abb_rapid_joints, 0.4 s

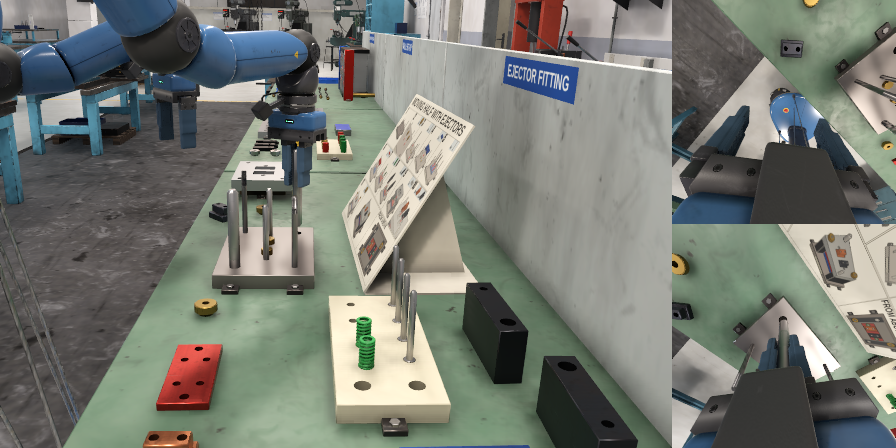R joints -23 31 61 0 -91 -1, 571 -2 129, 0 0 -100, 42 -91 0, 17. L joints 1 3 111 0 -113 -1, 440 223 181, 0 0 -100, 0 -100 0, 94. Torso joints 832. Base. Camera -37 -916 398, 58 76 -31, 80 -60 2
T_ROB_R: MoveAbsJ [-23.5,30.5,60.9,-0.1,-91.4,-1.5], vmax, fine, tool0;
T_ROB_R: g_MoveTo 17.4;
T_ROB_L: MoveAbsJ [1.1,2.5,110.5,0.0,-113.1,-1.1], vmax, fine, tool0;
T_ROB_L: g_MoveTo 94.0;
Set_torso [831.7];
Set_base [0.0,0.0,0.0];

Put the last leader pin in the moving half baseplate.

T_ROB_R: MoveAbsJ [-23.7,31.0,59.3,0.0,-90.1,-1.3], vmax, fine, tool0;
T_ROB_R: g_MoveTo 0.0;
T_ROB_L: MoveAbsJ [1.2,2.5,110.6,0.0,-113.0,-1.2], vmax, fine, tool0;
Set_base [0.0,-0.2,0.0];
